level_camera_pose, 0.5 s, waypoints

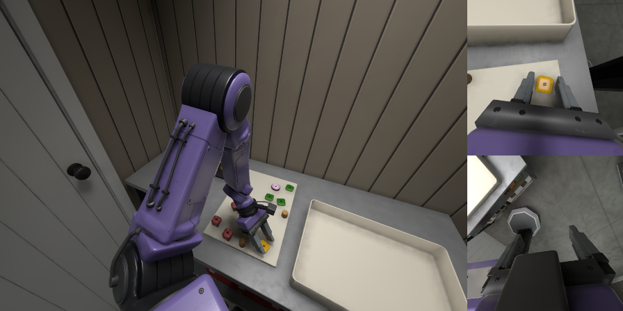R 497 263 -230, 0 100 0, 58 0 -82, 94. L 103 579 303, 43 81 -40, -69 0 -73, 43. Base. Head 55 36. Camera 620, 0 59 81, 100 0 0
R624566192500600500558500418094 L526645326543581460431500427043 B500500500 E500500

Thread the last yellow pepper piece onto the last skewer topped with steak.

L526648326543581460432500427035
